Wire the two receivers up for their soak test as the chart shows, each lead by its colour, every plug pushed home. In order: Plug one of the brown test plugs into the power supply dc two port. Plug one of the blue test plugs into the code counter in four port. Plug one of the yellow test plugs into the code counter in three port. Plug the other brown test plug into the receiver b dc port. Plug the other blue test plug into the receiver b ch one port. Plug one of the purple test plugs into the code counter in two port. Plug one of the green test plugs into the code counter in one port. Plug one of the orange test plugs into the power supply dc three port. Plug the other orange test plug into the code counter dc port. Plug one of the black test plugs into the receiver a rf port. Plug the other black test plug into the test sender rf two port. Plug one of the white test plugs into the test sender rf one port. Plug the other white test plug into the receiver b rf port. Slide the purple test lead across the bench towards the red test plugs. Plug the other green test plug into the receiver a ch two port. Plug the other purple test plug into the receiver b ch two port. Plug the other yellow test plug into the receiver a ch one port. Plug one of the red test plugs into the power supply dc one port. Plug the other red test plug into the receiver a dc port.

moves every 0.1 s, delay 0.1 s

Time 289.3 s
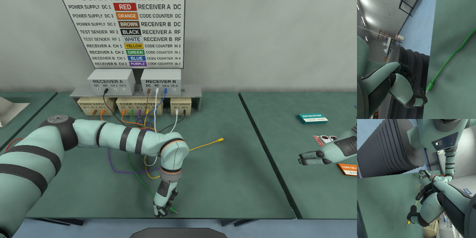C547 R586588295488594532406500466008t514525590i515554591m505536563e633560224 L491628274529594482553500585014t515479590i514441592m505464562e423570301 E500539

L499517498501495500500
L500513498
L500510499
L499507499
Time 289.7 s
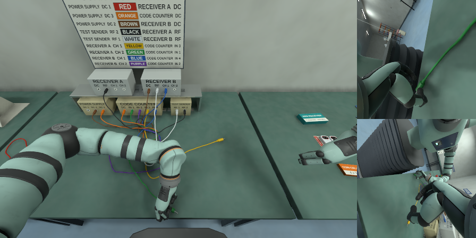C547 R586588295488594532406500466008t514525590i515554591m505536563e633560224 L491636273530594484548500588014t515479590i514441592m505464562e423575299 E500539

L499504499
L499502499
hold
hold
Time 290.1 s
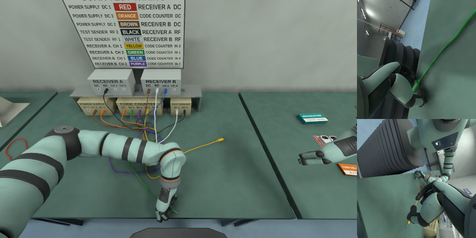C547 R586588295488594532406500466008t514525590i515554591m505536563e633560224 L491638273530594484548500588014t514479590i514442591m505464562e423576299 E500539

L499499500t500495500i500504501
L499497500
L499497500
Li501505500
Li501505500
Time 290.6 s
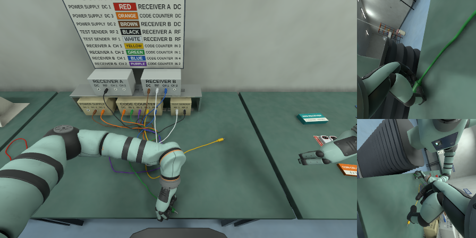C547 R586588295488594532406500466008t514525590i515554591m505536563e633560224 L491638273530594484548500588009t515476590i514445592m505464562e423576299 E500539

Lt500499500i501505500
Lt500498500i500505500
L499498499t500497500i500505500
L499496499t500501500i500501499
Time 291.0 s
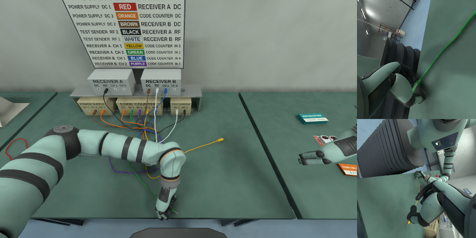C547 R586588295488594532406500466008t514525590i515554591m505536563e633560224 L491638273530594484548500588004t515474590i515450592m505464562e423576299 E500539

L499494499t500499499i500503498m500500499
L499491499t501496497i501505496m500500497
L499489499t501493497i501506497
L499493499t501494497m500500497
